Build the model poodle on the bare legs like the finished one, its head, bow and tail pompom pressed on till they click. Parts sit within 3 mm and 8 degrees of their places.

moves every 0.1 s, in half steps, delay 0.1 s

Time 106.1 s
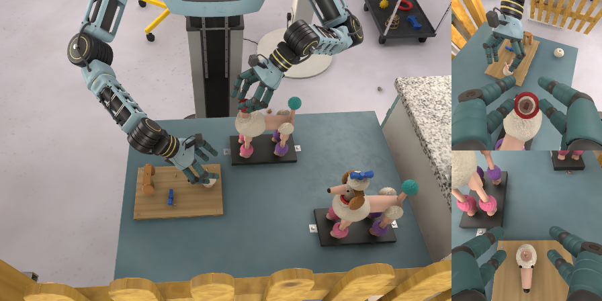C555 R491718388570572504506500400059t519463631i519538631m481537631r481462631e409666448 L514683419436572472460500591028t519522631i519478631m481476631r481524631e594679486

L500514502r500482494
L498514502m500519494r500481494
L498512502
L500512502
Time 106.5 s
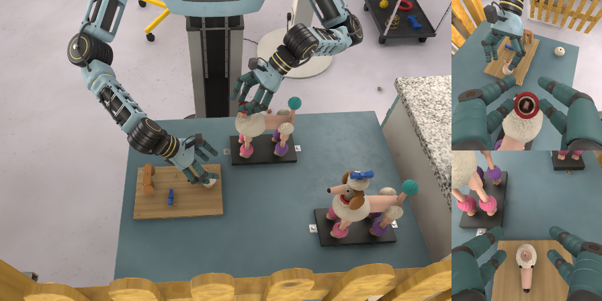C555 R491718388570572504506500400059t519463631i519538631m481537631r481462631e409666448 L514686419436572472460500592028t519522631i519478631m481476631r481524631e594679487

L500514502
L500514502m500520494r500480494
L500514502m500520493r500480493
L500514502
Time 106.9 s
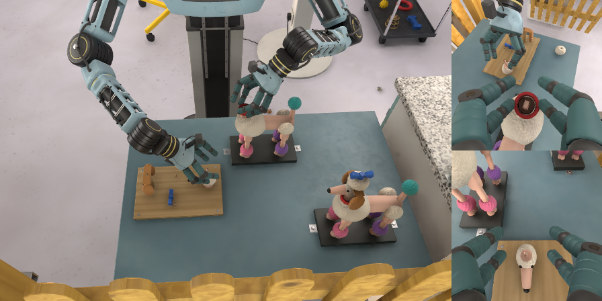C555 R491718388570572504506500400059t519463631i519538631m481537631r481462631e409666448 L514689419436572472460500591028t519522631i519478631m481476631r481524631e594680488

L500514502
L498514502m500521493r500479493
L499512504t500506500i500494500m500515494r500485494
L499508504t500513500i500487500m500507496r500493496
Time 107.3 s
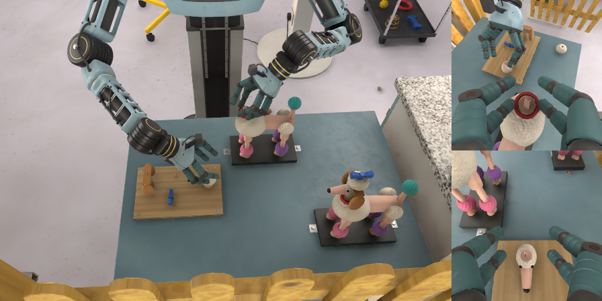C555 R491718388570572504506500400059t519463631i519538631m481537631r481462631e409666448 L514691419436572472460500591028t519522631i519478631m481476631r481524631e594680490

L500504502m500505497r500495497
Lm500503498r500497498
Lm500502499r500499499
Lm500500499r500500499
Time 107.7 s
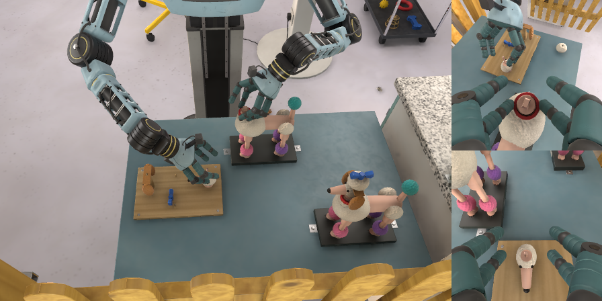C555 R491718388570572504506500400059t519463631i519538631m481537631r481462631e409666448 L514692419436572472460500591051t519534631i519467631m481475630r481525630e594680490

Lm500498499r500502499
Lm500497500r500503500
Lm500495501r500505501
Lm500493502r500507502
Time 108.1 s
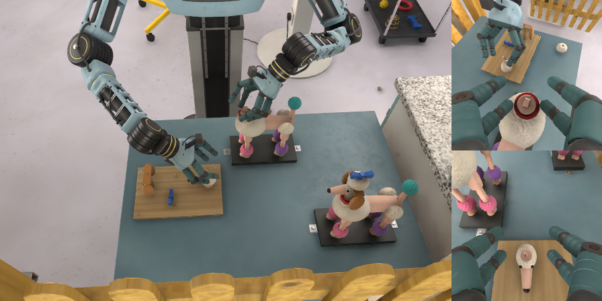C555 R491718388570572504506500400059t519463631i519538631m481537631r481462631e409666448 L514692419436572472460500591053t519535631i519465631m481473629r481527629e594680490

Lm500493502r500507502
Lm500495501r500505501
hold
hold
R501526504 L509478505
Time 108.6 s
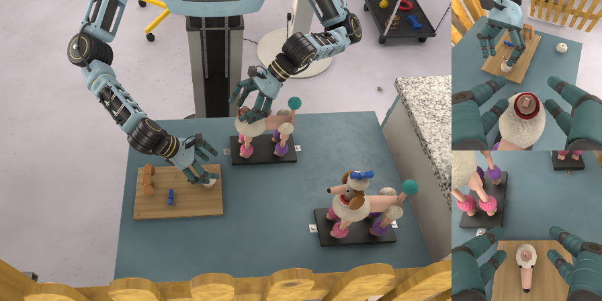C555 R491718388570572504506500400059t519463631i519538631m481537631r481462631e409666448 L514692419436572472460500591053t519535631i519465631m481466631r481534631e594680490

R501550504e518510500 L519456508498498500500
R501566504500500502500e524514499 L533440506498494500500e514488496
R501560504t500506500i500494500m500494500r500506500 L544438500498486500500e518486500
R501542504t500512500i500488500m500488500r500512500 L559442490500476500500e521484507
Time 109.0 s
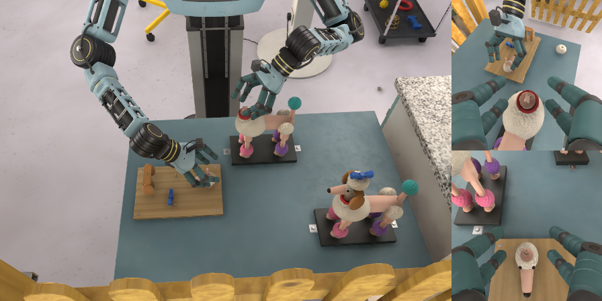C555 R491725388569572504506500400059t519463631i519538631m481537631r481462631e411668448 L517687420437572471458500591053t519535631i519465631m481465631r481535631e596679490

Rt500512500i500488500m500488500r500512500 L572446481500466500500
Rt500511500i500488500m500488500r500512500 L583454471498460502500
Rt500505499i500492499m500493499r500508499 L588462466498456502500
Rt500518494i500472490m500472490r500528490 L592470466498456500500
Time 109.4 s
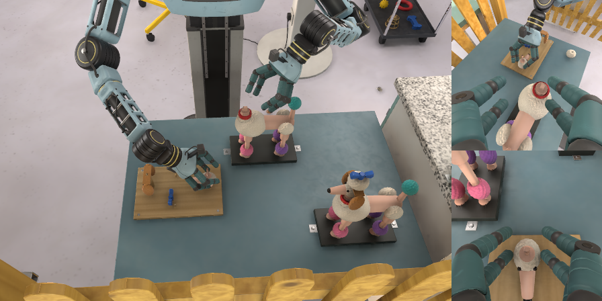C555 R491730389569572504506500400035t519475631i519526631m481526631r481474631e413669448 L528678417442571460444500583054t519535631i519465631m481465631r481535631e600676492

Rt500530484i500456472m500454472r500546472 L592476466498456500500
Rt500533480i500455463m500448460r500552460 L593478468498456500500
Rt500488506i500517508m500497501r500503501 L591478470498456500500
Rt500486507i500520509m500497501r500503501 L587478472498458500500
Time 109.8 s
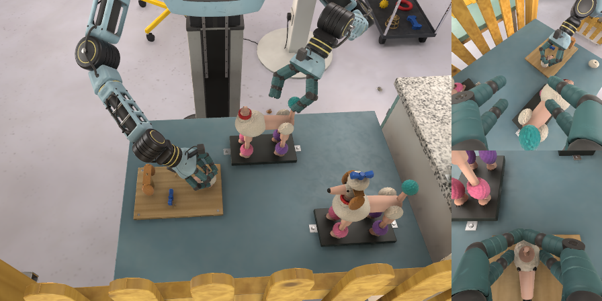C555 R491730389569572504506500400000t519492624i519501622m481523630r481476630e413669448 L544673410453570447425500566054t519535631i519465631m481465631r481535631e603674497

Rt500486506i500520509m500496501r500504501 L583476473498464500500
Rt500493502m500494500r500506500 L572476477498474500500
Ri500505501m500493499r500507499 L560478480
Rm500492499r500508499 L539484487498492498500
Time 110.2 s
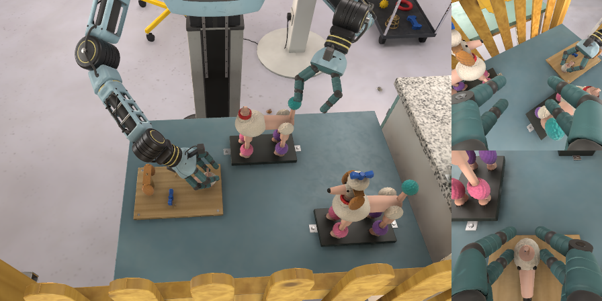C555 R491730389569572504506500400025t519479631i519520631m481525632r481475632e413669448 L558669405465570437413500549054t519535631i519465631m481465631r481535631e604672498

Rm500492498r500509498
Rt500501500m500491498r500510498
Rm500490498 L500498502
Rm500490497r500511497 L498498502500500500500
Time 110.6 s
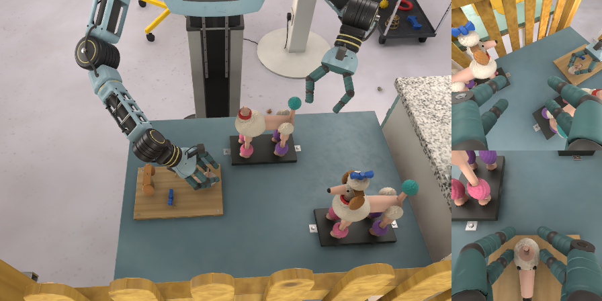C555 R491730389569572504506500400027t519479631i519522631m481525632r481475632e413669448 L563667403467569436411501546054t519535631i519465631m481465631r481535631e605672498

Rm500489497r500512497
Rm500488497
R500486502m500488496r500513496
R500458502m500487496r500514496
R503422506m500486496
R508392513r500515496
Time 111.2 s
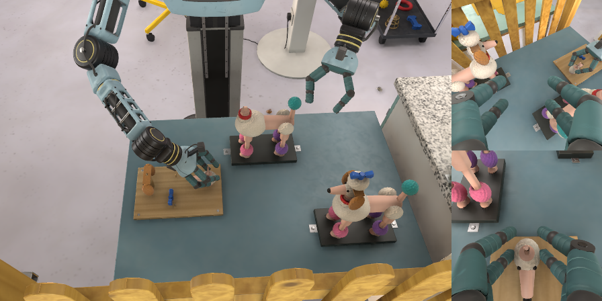C555 R492726388569572504506500400026t519479631i519522631m481525632r481475632e413669448 L563667403467569436411501546054t519535631i519465631m481465631r481535631e605672498

R518376526m500485495r500515495
R527370537m500484495r500516495
R537374550r500517495
R546380559m500483495e480466488
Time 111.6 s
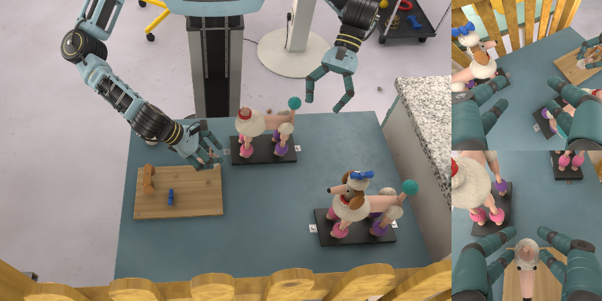C555 R495706392569573504505500400026t519479631i519522631m481525632r481476632e406663447 L563667403467569436411501546054t519535631i519465631m481465631r481535631e605672498

R553386566r500518494e490466483
R558392573m500482494
R563398579m500481494r500519494
R565404582500498498500r500519493
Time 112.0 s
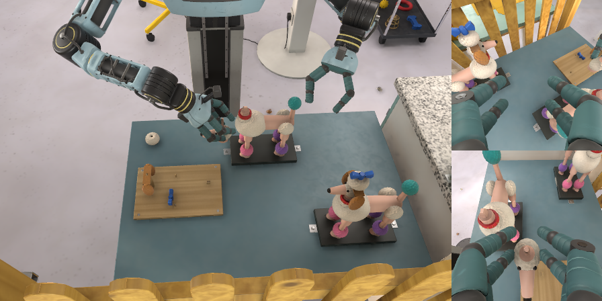C555 R504687403569573504505500400026t519479631i519522631m481525632r481476632e404658445 L563667403467569436411501546054t519535631i519465631m481465631r481535631e605672498

R565418582m500480493r500520493
R560438577m500479493
R549466564r500521493
R532494544m500478492
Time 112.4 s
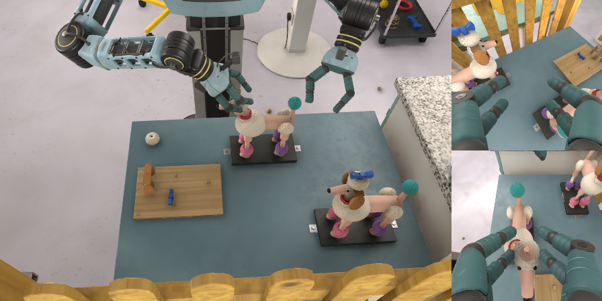C555 R515675416569572504506499400026t519479631i519522631m481525632r481476632e407654441 L563667403467569436411501546054t519535631i519465631m481465631r481535631e605672498

R518510528r500522492
R508512513m500477492
Rr500523492
Rm500476491r500523491
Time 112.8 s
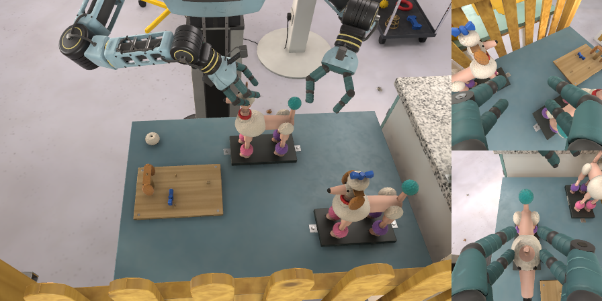C555 R518676420569572504506500400026t519479631i519522631m481524632r481476632e410655440 L563667403467569436411501546054t519535631i519465631m481465631r481535631e605672498

Rm500475491r500524491
hold
R496500503m500474491r500525491
R496502503m500474490r500525490
R497506504500502502500m500473490
R497508504r500526490
R497510504m500472489
